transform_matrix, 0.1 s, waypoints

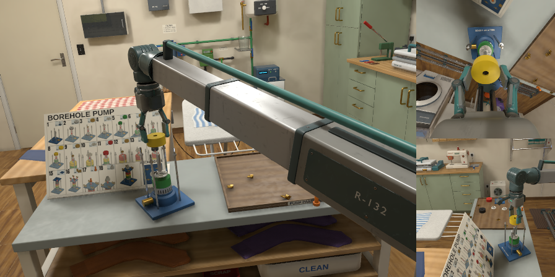R 809 454 234, 0 0 -100, 46 -89 0, 57. Camera -205 356 581, 94 -5 -35, -9 -99 -8
matrix: 0.889 0.457 -0.003 0.809 0.457 -0.889 -0.002 0.454 -0.003 0.000 -1.000 0.234; gripper: 0.057

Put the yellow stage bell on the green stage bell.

matrix: 0.890 0.457 0.002 0.809 0.457 -0.890 0.002 0.454 0.003 -0.001 -1.000 0.211; gripper: 0.052
